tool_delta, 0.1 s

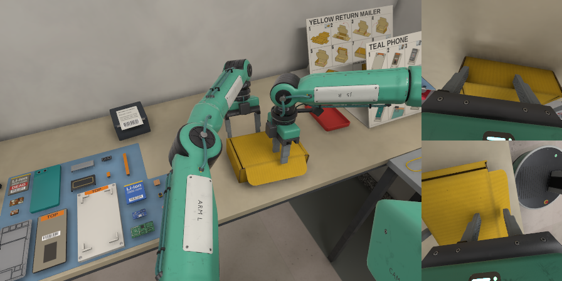R 188 600 544, 4 99 -15, 23 -16 -96, 45. L 92 628 666, 11 90 -42, 97 -1 24, 89. Base. Camera 687, -2 70 71, 100 3 0

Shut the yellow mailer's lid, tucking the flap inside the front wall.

R499500505499500500501 L500500500500500500500 B500500500
